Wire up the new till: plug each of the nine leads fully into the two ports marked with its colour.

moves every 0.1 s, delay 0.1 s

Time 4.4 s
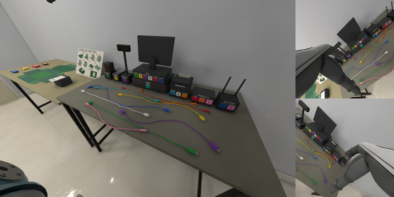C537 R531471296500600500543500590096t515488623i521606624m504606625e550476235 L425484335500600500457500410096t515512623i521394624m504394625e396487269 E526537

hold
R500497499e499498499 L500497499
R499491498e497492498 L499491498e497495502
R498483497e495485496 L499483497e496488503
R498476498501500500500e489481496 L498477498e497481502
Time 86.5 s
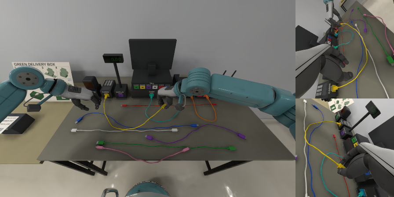C545 R521595331503600503431500572011t515534624i522559626m504560626e606552289 L434591324497600509406500466026t515474624i521432626m504433626e377568258 E500546

B539499499
B545499499
Rt503522492 L500500502500499501500 B541499499
R500499498 B528500499
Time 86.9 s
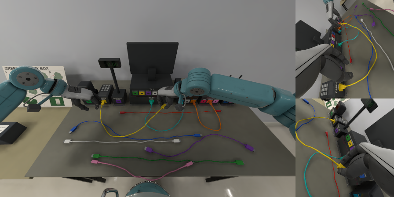C545 R521595331503600503431500573011t515534624i522559626m504560626e606552286 L434591324497600509406500466026t515474624i521432626m504433626e377568254 E500546

L500499497
hold
hold
hold
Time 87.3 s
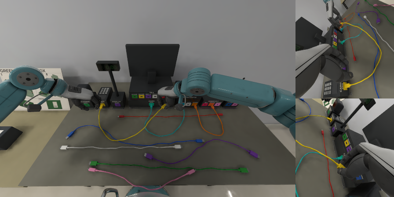C545 R521595331503600503431500572011t516534624i522559626m504560626e606552290 L434591324496599509406500465026t515474624i521432626m504433626e377568258 E500546

hold
hold
hold
hold
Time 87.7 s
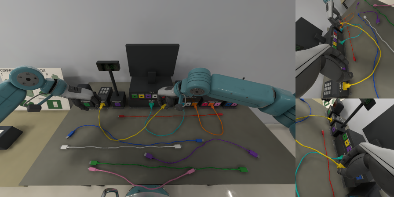C545 R521595331503600503431500573011t516534624i522559626m504560626e606552289 L434591324496599509406500465026t515474624i521432626m504433626e377568258 E500546

R494499501500495500500
R487498502500490500500
R481497503500486500500
R477497503500484500500
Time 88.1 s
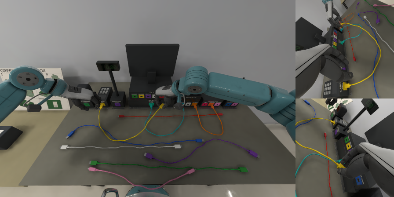C545 R518594331503600503425500566011t516534624i522559626m504560626e604552290 L434591324496599509406500465026t515474624i521432626m504433626e377568258 E500546

R475497503500482500500
R475497504500482501500
R476497504500482501500
R476498504500482501500
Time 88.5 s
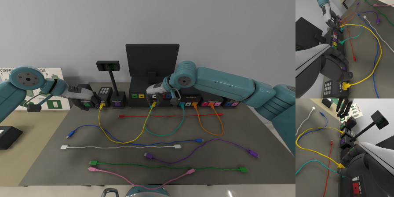C545 R507593333502600504410500544011t516534624i522559626m504560626e597552295 L434591324496599509406500465026t515474624i521432626m504433626e377568258 E500546

R476500505500481500500
R476502507500481500500
R478507511500482500500
R480513515501483500500
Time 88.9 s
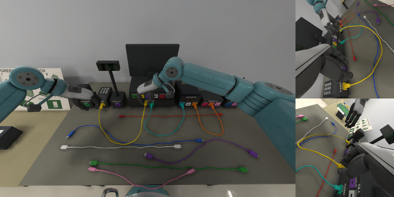C545 R497593335501600504402500518011t516534624i522559626m504560626e586553299 L434591324496599509406500465026t515474624i521432626m504433626e377568258 E500546

R485516519501486500500
R491515522501491500500
R496511521500495500500
R499507517
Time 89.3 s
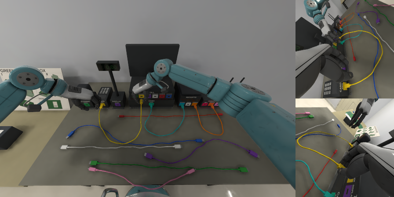C545 R492600344500600504400500500011t516534624i522559626m504560626e573556302 L434591324496599509406500465026t515474624i521432626m504433626e377568258 E500546

R500504509
hold
hold
hold
hold
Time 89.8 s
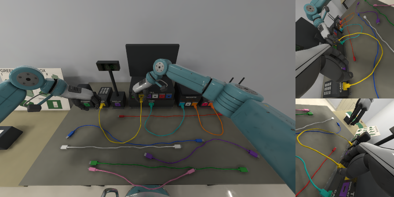C545 R491601347500600504400500499011t516534624i522559626m504560626e569556302 L434591324496599509406500465026t515474624i521432626m504433626e377568258 E500546

R501500503503503501500
R501499504505504501500e509497499
R501499504504503501500
R500499504
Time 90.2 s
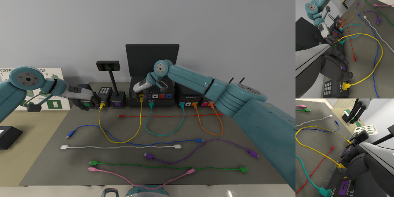C545 R492601348499600508400499503011t516534624i522559626m504560626e571556302 L434591324496599509406500465026t515474624i521432626m504433626e377568258 E500546

R500501504
R499500504
R500500502
hold
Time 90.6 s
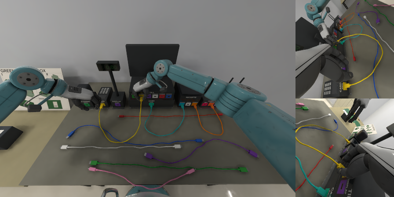C545 R491601350499600509400499503011t516533624i522559626m504560626e571556302 L434591324496599509406500465026t515474624i521432626m504433626e377568258 E500546

hold
R501500504502496500500t503526490i498482493m500491496
R502500507503492500500t504530487i498479491m501489495
R503501509503493500500
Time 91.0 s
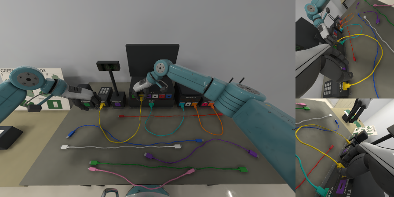C545 R492601350499599510400499499011t517534624i521559626m504560626e570556303 L434591324496599509406500465026t515474624i521432626m504433626e377568258 E500546

R504501511504496500500i498477491
R505501511t500530487i497477490
R506501512503500500500
R507501512503501500500
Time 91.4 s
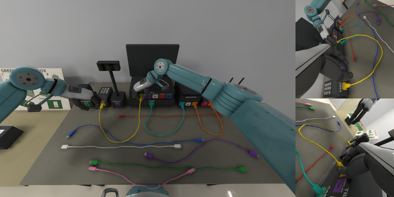C545 R491601352497599513400498493009t521537624i518562627m505559626e569556303 L434591324496599510406500465026t515474624i521432626m504433626e377568258 E500546

R508502512
R509502513503502499500
hold
R509501513
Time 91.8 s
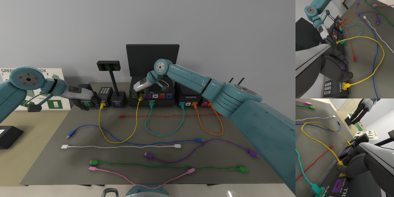C545 R491601353497599514400498492007t523539623i516563627m505560626e569556303 L434591324496599510406500465026t515474624i521432626m504433626e377568258 E500546

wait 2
R510502514t497526487i503472488
R512502515
R513502516503502499500i501471488
R514502516m499488494
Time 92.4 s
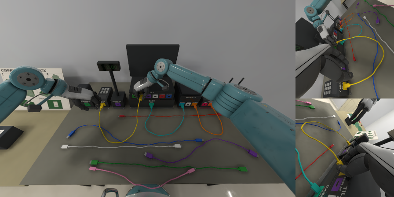C545 R492601353497599515400498491008t524540623i522564627m506561626e569556303 L434591324496599510406500465026t515474624i521432626m504433626e377568258 E500546

hold
hold
R511503516502503499500
hold
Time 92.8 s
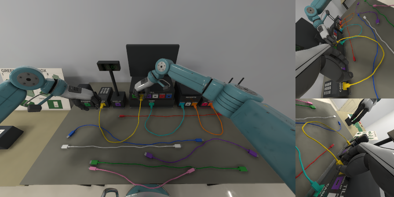C545 R493601353496599515400498491009t524540623i525564627m506563626e570557303 L434591324496599510406500465026t515474624i521432626m504433626e377568259 E500546

hold
R512502516
Rt496527486i494470487
R513503517
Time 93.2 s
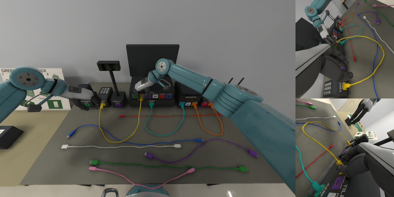C545 R493601353496599515400497490009t524540623i525564627m506563626e570557303 L434591324496599510406500465026t515474624i521432626m504433626e377568259 E500546

R513503518503503498500
R513503518
hold
R513503518503504499500
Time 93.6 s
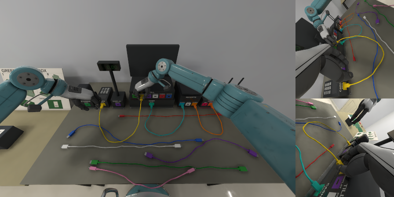C545 R493601354496599515401497490009t524540623i524565628m506564626e570557304 L434591324496599510406500465026t515474624i521432626m504433626e378568259 E500546

hold
hold
R513503518503504498500
R514503518
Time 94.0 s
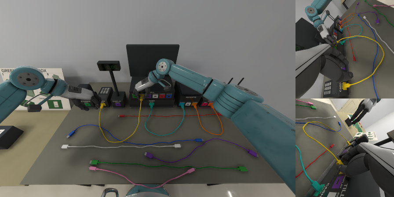C545 R493601354495599515401497490009t524540623i524565628m506564627e570557303 L434591324496599510406500465026t515474624i521432626m504433626e377568259 E500546

R515503519
R515503519503504498500
hold
hold
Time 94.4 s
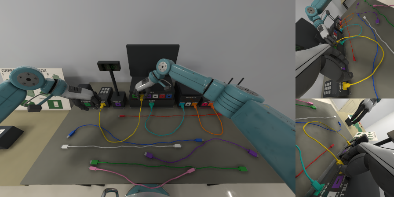C545 R494601354495599516401497490010t524541622i525565628m506565627e571557303 L434591324496599510406500465026t515474624i521432626m504433626e378568259 E500546

R507501510502502499500t498513495i497483495m499491497
R502500502500501500500t500499500i500499500m500499500
R501500501i500501500m500501500
R501500501t500499500i500502500m500502500
R500500499500503498500t500499500m500502500
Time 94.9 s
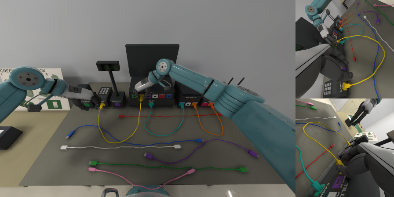C545 R493601352495599515401496490013t524539623i525567628m506566627e571557302 L434591324496599509406500465026t515474624i521432626m504433626e377568257 E500546

R498502497498505498500t500498500i500502500m500502500
R496502496497507498500t497493500i499503498m500504499
R496502495497506498500t494492501i497500498m499501499
R497500496499504499500t493493501i497498498m499498499
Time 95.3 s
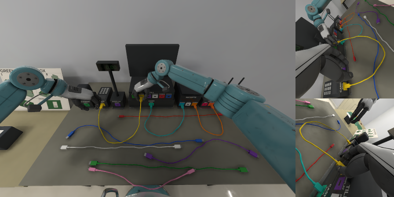C545 R492602351498599513400499496018t523536623i524569627m506569627e571557302 L434591324496599509406500465026t515474624i521432626m504433626e377568258 E500546

R499500498i498497499m499496499
Ri499497499
Rt498498501
Rt498501500i500498500m500497500
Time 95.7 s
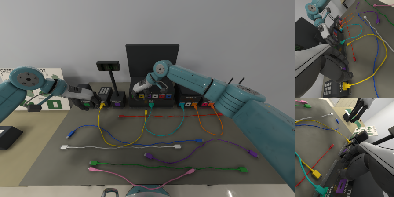C545 R492602350499599512400499500022t517529624i521567625m505566625e571557302 L434591324496599509406500465026t515474624i521432626m504433626e377568258 E500546

R500501500500499499500t499504500i500496500m500495500
R500501500499499499500t500505500m500495500
Rt500504500i500496500m500495500
Rt500504500i500496500m500495500
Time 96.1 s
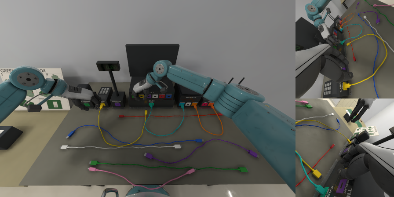C545 R492602350500599512400500499015t515532624i521563625m505561625e570556302 L434591324496599509406500465026t515474624i521432626m504433626e377568258 E500546

Rt500504500i500496500m500495500
Rt500504500i500496500m500495500
Rt500504500i500496500m500495500
Rt500504500i500496500m500495500
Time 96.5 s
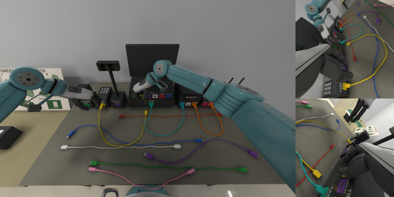C545 R492602350500599512400500499005t516537624i521558625m505555626e570556302 L434591324496599509406500465026t515474624i521432626m504433626e377568258 E500546

Rt500504500i500495500
Rt500505500i500495500
Rt500502500 B499501500
Rt500506498i499497499m500497499 B493507500
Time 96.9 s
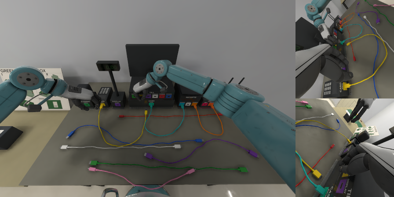C545 R492602350500599512400500499000t516541625i521553626m505551626e570556302 L434591324496599509406500465026t515474624i521432626m504433626e377568258 E500546

Rt501512496i499493497m500495498 B483517500
Rt501513495i499492497 B473528501
R497499497t500504499i500498499m500499499 B466535501
Rt500503499 B465537501
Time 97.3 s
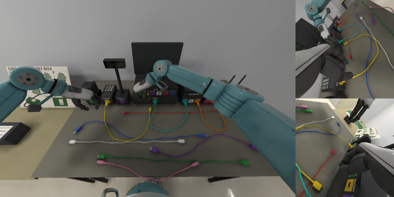C545 R492602350500599511400500499000t515544624i521552625m504549625e572556304 L434591324496599509406499465026t515474624i521432626m504433626e379568260 E500546

B469533500
B477525500
Rm500499500 B487513500
hold
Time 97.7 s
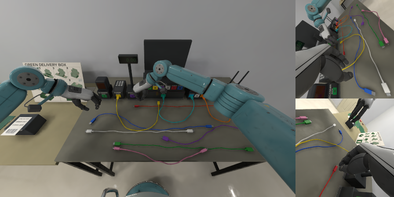C545 R492602350500599512400501499000t515543624i521553625m504550625e572557304 L434591324496599510406500465026t515474624i521432626m504433626e378568259 E500546

hold
hold
hold
hold
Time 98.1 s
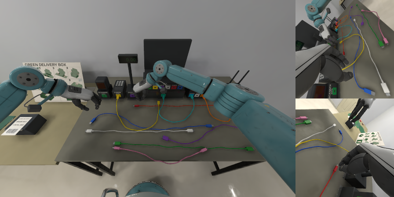C545 R492602350500599512400500499000t515543624i521553625m504550625e570556302 L434591324496599509406500465026t515474624i521432626m504433626e377568257 E500546

hold
R502501499500501500500 L499500500
R508502493499504500500t500502499i500499499m500500499 L488500500t500501500i500499500m500499500
R517504485498509500500t500496500i500503500m500505500 L476500500
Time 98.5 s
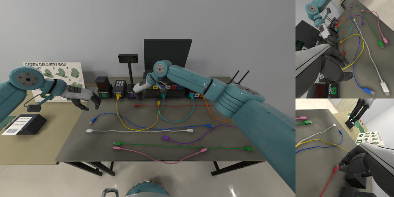C545 R492602349500599511400500500000t515543624i521553625m504550625e571557302 L433591324496599509406500465026t515474624i521432626m504433626e377568257 E500546

R527507477498514501500t500491500i500507500m500508500 L465500500
R532509472497517501500t500490500i500507500m500509500 L458500501
R534510469496518501500m500507500 L454500501
R533509470496517501500 L454500500
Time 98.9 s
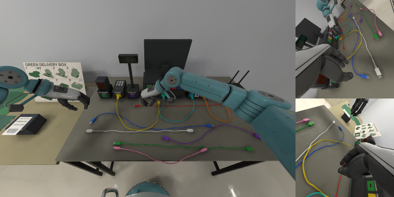C545 R504605339501600508402500521010t515535624i521560625m504558625e586559298 L418591324496599509406500465028t515475624i521431626m504432626e373564252 E500546

R528508475497514501500 L462500500
R521506481498511500500 L472500500
R511503490498506500500 L485500501
R504501497 L494500500
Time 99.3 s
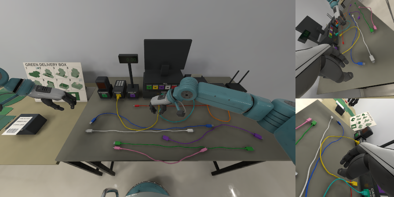C545 R515608330502600504408500540014t515533624i521561625m504561625e601561290 L403591324497599509406500465028t515475624i521431626m504432626e370560247 E500546

R500500500
hold
L501500500
hold
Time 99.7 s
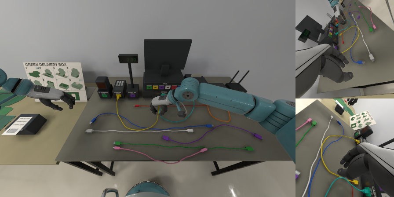C545 R515608329501600504408500540014t515533624i521561625m504561625e602561289 L402591324496599509406500465028t515475624i521431626m504432626e370559247 E500546

hold
L501500501
hold
hold
hold
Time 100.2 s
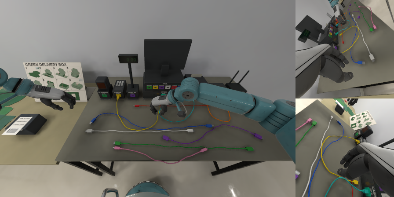C545 R515608329502600503408500540014t515533624i521561625m504561625e602561289 L403591325496599509406500465028t515475624i521431626m504432626e370559247 E500546

R500516500
R499531500500499500500
R499537500e496513497
R499532501
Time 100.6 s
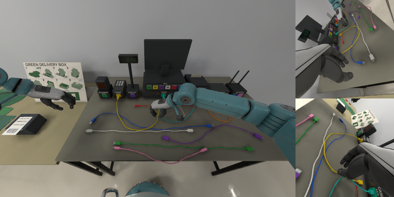C545 R515617329501600503408500539014t515533624i521561625m504561625e601564288 L403591325496599509406500465028t515475624i521431626m504432626e370560247 E500546

R500525500
R501517500
R501508500
hold
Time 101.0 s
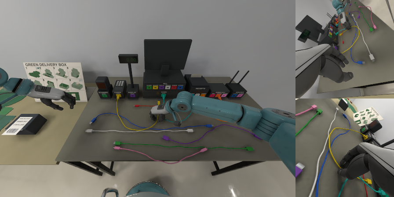C545 R514626330501600504408500539014t515532624i521561625m504561625e600568287 L403591325496599509406500465028t515475624i521431626m504432626e370560247 E500546

hold
Rt500502500i500499500m500498500
R500501500t500504500i500497500m500495500
hold
Rt500504500i500496500m500495500
Rt500504500i500496500m500495500
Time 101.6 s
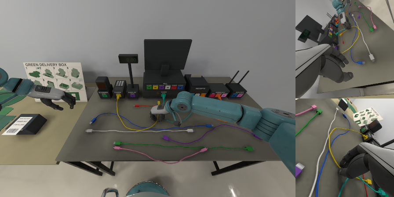C545 R514626330501600504408500539009t515535624i521559625m504557625e600568287 L403591325496599509406500465028t515475624i521431626m504432626e370560247 E500546

Rt500504500i500496500m500495500
R500496500t500505500i500496500m500496500
R500490500t500506500i500496500m500495500
R500478500t500505500i500495500m500495500
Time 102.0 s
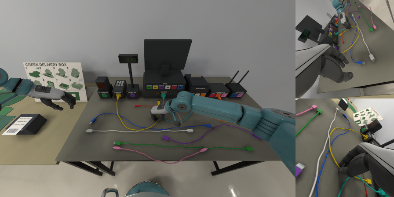C545 R515625329502600503408500539000t515538624i521554625m504552625e600568287 L403591325496599509406500465028t515475624i521431626m504432626e370560247 E500546

R500468500t500506500i500495500
R500457500t500506500i500494499
R501450500500501500500t500505499i500498499m500502499
R505451502500507500500t500502498m500502499
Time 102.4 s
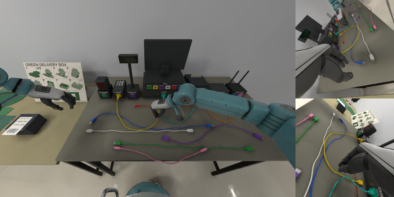C545 R515613330501600504408500539000t515541626i522551626m504548626e601563289 L403591325496599509406500465028t515475624i521431626m504432626e370560247 E500546

R508459504500513500500t500502498
R511472506500517500500t501508497i499495498m500498499e506483501
R512482506500519500500t501506498i499496498m500499499
R512489506500520500500i499496499 L500500500
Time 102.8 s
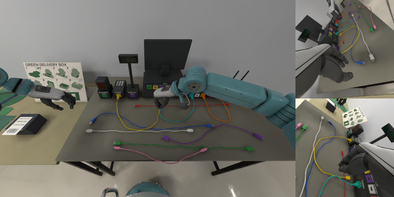C545 R518595331502600504416500554000t515542625i522551626m504550625e604554290 L403591325496599509406500465028t515475624i521431626m504432626e370560247 E500546

R512492506500520500500
R512496506500519500500m500499500
R511498506500519500500t501504499i499496499
R511499506500519500500
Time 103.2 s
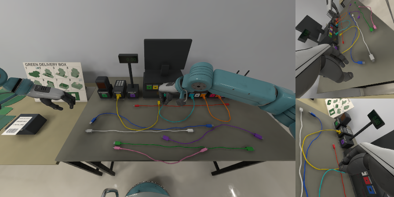C545 R523591333503600503435499576000t515542624i521552626m504550625e606552289 L403591325496599509406500465028t515475624i521431626m504432626e370559247 E500546

R511499506500519500500t501504499i500497499
R512500506500519500500t501503499i500498499
R511501506500519499500
R511502506500520499500
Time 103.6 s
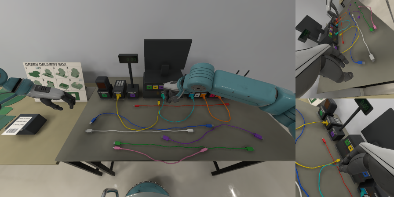C545 R528591336503600502459499591000t514541625i521550626m504550625e606553289 L403591325496599509406500465028t515475624i521431626m504432626e370559247 E500546

R510503506500520500500t501504499
R509505506500519500500i501501500e493500504
R507506507500519500500e491500506
R504510508500519500500t501504498
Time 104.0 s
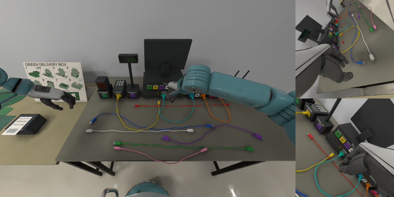C545 R532592338504600501486500599000t514540625i521549625m504550625e603554290 L403591325496599509406500465028t515475624i521431626m504432626e370559247 E500546

R500515508500519500500t500503499i500502500
R490526508500515499500
R479537508500511499500t500503499
R471543507500506500500
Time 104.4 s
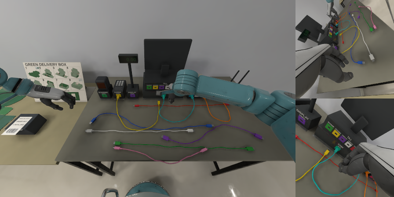C545 R532599342504600499513500599000t514540625i521549625m504550625e596557294 L403591325496599509406500465028t515475624i521431626m504432626e370559247 E500546

R468543506e468520506
R472537505t501504499
R477529504
R484522503
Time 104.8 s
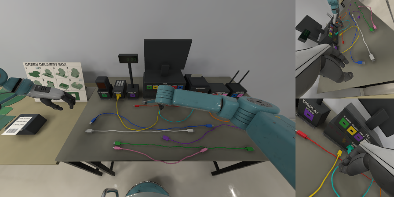C545 R519616345504600499518500598000t514540625i521549625m504550625e583566297 L403591325496599509406500465028t515475624i521431626m504432626e370559247 E500546

R489516502
R494508501t501513496i500493497m500494498
Rt502519494i499489496m501492498
Rt502520493i498489495m501492497
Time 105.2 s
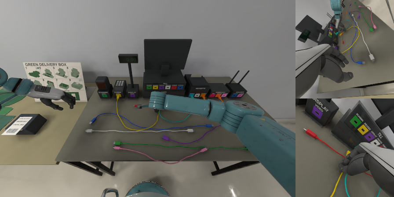C545 R514624346504600499518500598000t514541625i522548625m504549625e577570297 L403591325496599509406500465028t515475624i521431626m504432626e370559247 E500546

hold
Rt501501500i499503501m499503500
Rt501500500i500503501
Rt501500499i501502500
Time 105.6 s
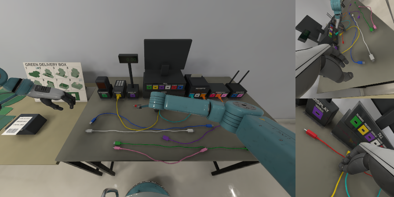C545 R514624346504600499518500598000t514542625i521549625m504548626e577570297 L403591325496599509406500465028t515475624i521431626m504432626e370559247 E500546

hold
Rt500499499i500502500m500502500
R500499500t501494500i500508501m500507500
Rt501488500i501513501m500513500
